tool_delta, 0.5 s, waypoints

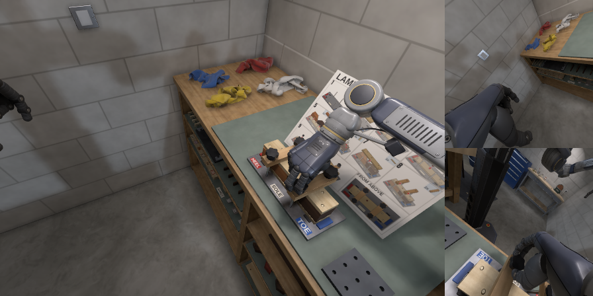R 202 449 303, -1 100 -1, -87 -1 -50, 25, tips 11 26 123, 25 64 125, 6 68 125, -10 43 56, -22 41 51. L -383 250 289, 0 100 0, 0 0 -100, 44, tips 15 -6 124, 15 -87 125, 6 -44 74, -10 -40 66, -21 -39 59. Base. Head 0 46. Camera 592, 0 72 69, 100 0 0

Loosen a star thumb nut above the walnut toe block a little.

R499500500500500500503t498497500i500502500m500502500r500500500l500500500 L499499501i500500500m500500500r500500500l500500500 B500500500
